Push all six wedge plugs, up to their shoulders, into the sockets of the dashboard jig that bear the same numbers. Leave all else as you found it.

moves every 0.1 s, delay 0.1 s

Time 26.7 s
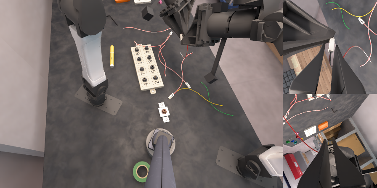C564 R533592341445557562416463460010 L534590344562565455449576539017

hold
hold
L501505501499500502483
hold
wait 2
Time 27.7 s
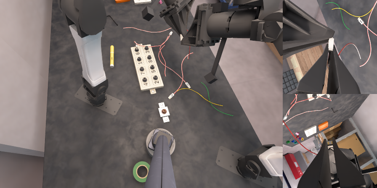C564 R533592341446557562416463460010 L534591344561565455448576539006

hold
hold
hold
hold
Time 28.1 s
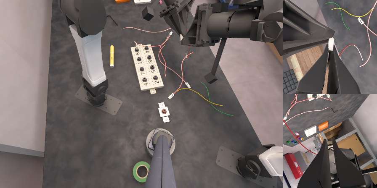C564 R533592341446557562416463460010 L534591344561565455448576539006

hold
hold
hold
hold
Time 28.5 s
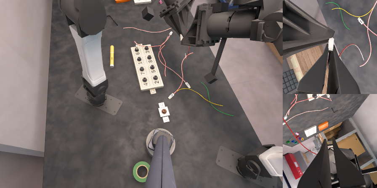C564 R533592341445557562416463460010 L534591344561565455448576539006

hold
R499504501500499499514
hold
hold
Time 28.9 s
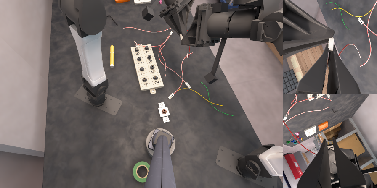C564 R533592341445557561416463459021 L534591344561565455448576539006

R500503502
hold
R501502499
R503501495
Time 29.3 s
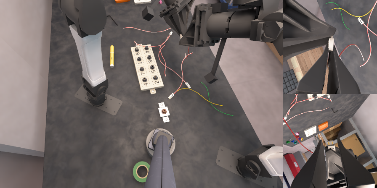C564 R533592341446557561416464459024 L534591344561565455448576539006

R507501488499500499500 L500506502501500501500
R513503480498500498500 L498510506504501501500
R516514480496501495500 L494520514511503500500
R517530486494501491500 L488530524519506499500
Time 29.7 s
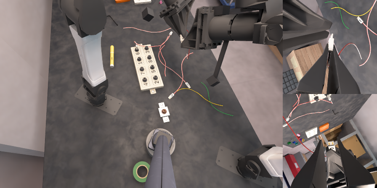C564 R535593338446558561416464460024 L534592345561566456448575541006

R517548494491501486500 L482538535526508499500
R517560498488501483500 L477540540530510500500
R518568498486501481500 L473539542532512501500
R521570495485500479500 L470537543532513503500
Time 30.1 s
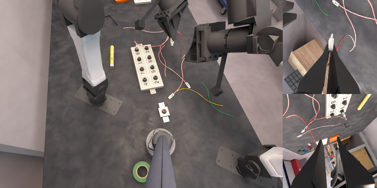C564 R540608335456571555411474464024 L528606356558577471454559566006

R524568490484499479500 L468535545531513505500
R525564486484497479500 L465532544530513507500
R522554484486497482500 L466530539527512507500
R518539486489498487500 L471527530521510507500
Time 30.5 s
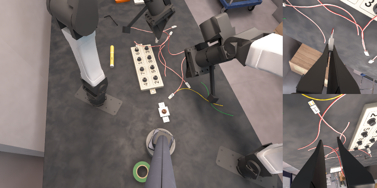C564 R547629334474587542407489466024 L518618371551586493465529589006

R511523490493498492500 L480525520514507505500
R506513493 L488524511508503503500
L493520505505501501500
R503506496498500498500 L496514502
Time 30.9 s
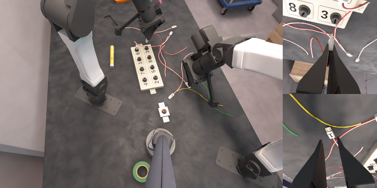C564 R552641330486594532407498464024 L509630382543590508475503597006

L497507501
hold
L498500501
hold
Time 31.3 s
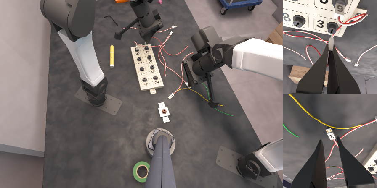C564 R552642330487594532407499464024 L508635382543590510475501597006

hold
L499502500503500497500
L500505500504500492500
L500507499504501491500
R502505497 L500506500
L501504500
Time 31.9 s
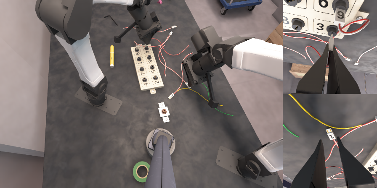C564 R552642330487594532407499464024 L508637382549586513475500597006

hold
hold
L497503504502498501500
L494504507504497504500
L494503511506497504500
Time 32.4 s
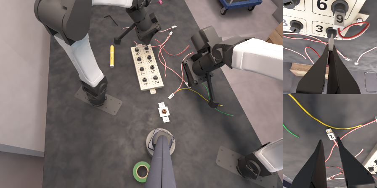C564 R552642330487594531407499464024 L508638382549586514474498597006

L495501515508497503500
L499499519509497502500
L503498515507499500500
L506502498499501498500
